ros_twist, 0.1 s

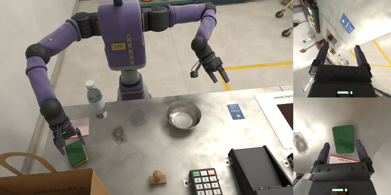R 495 -218 74, 34 16 -93, 42 -91 0, 68. L 282 401 141, 51 49 -71, -69 -26 -68, 68. Camera 869 67 766, -64 2 -76, 8 100 -5

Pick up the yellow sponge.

right_twist: {linear: {x: 0.008, y: -0.014, z: -0.058}, angular: {x: 0.00, y: 0.00, z: 0.00}}
right_gripper: {position: 0.068}
left_twist: {linear: {x: 0.000, y: 0.000, z: 0.000}, angular: {x: 0.00, y: 0.00, z: 0.00}}
left_gripper: {position: 0.068}
